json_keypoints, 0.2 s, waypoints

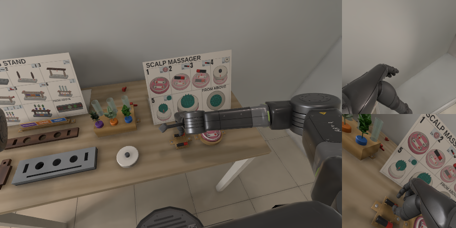R 450 -141 52, 0 0 -100, 100 1 0, 11, tips 15 28 124, 16 65 126, 6 44 74, -10 40 66, -21 39 60. L 525 35 679, -22 -97 6, -98 22 -5, 96, tips 15 12 123, 21 -106 124, 4 -106 125, -13 -107 122, -28 -104 102. Base. Head -12 51. Camera 71 -17 661, 61 -14 -78, -22 -98 0
{"right": {"points": [450.7, -141.0, 172.1, 434.7, -140.8, 52.1, 466.1, -140.4, 52.0], "thumb": [14.8, 28.0, 124.3], "index": [15.5, 65.0, 125.7], "middle": [6.1, 43.8, 74.4], "ring": [-9.8, 40.2, 65.9], "little": [-21.2, 39.3, 59.6]}, "left": {"points": [551.3, 152.0, 672.2, 468.5, 47.7, 676.1, 581.6, 22.6, 681.7], "thumb": [15.0, 12.0, 123.1], "index": [21.1, -105.6, 124.2], "middle": [4.0, -106.2, 125.3], "ring": [-12.6, -106.9, 121.5], "little": [-28.1, -104.4, 102.2]}, "base": [0.0, 0.0, 0.000], "head": [-0.217, 0.884]}

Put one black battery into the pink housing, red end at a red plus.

{"right": {"points": [450.2, -141.0, 168.6, 434.5, -141.3, 48.6, 466.0, -141.1, 48.6], "thumb": [14.6, 28.3, 124.5], "index": [15.4, 65.5, 125.7], "middle": [6.0, 43.7, 74.4], "ring": [-9.9, 41.0, 65.9], "little": [-20.6, 39.3, 59.6]}, "left": {"points": [551.4, 152.0, 672.1, 468.6, 47.7, 676.0, 581.7, 22.6, 681.8]}, "base": [-0.2, 0.0, 0.000]}
